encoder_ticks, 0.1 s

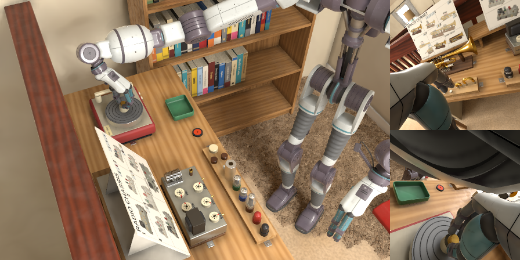R joints 53 43 -12 45 70 -113 -116, 643 -609 140, 0 -1 -100, -20 98 -1, 15, tips 22 39 153, 34 75 155, 9 74 153. L joints 61 78 -71 125 43 -58 58, 556 355 213, 0 0 -100, -100 0 0, 119, tips 21 14 152, 30 -130 154, 6 -130 154. Torso joints 569. Base. Camera 1369 478 1404, -48 -45 -75, -68 73 0
2651,2533,1913,2559,2845,765,734,15,22,39,153,34,75,155,9,74,153,2740,2933,1243,3471,2542,1384,2713,119,21,14,152,30,-130,154,6,-130,154,569,0,0,2048

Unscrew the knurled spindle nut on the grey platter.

2645,2535,1917,2566,2847,766,741,1,22,38,153,34,74,155,9,73,153,2739,2933,1242,3471,2541,1385,2714,119,21,13,152,30,-130,154,6,-130,154,569,0,0,2048
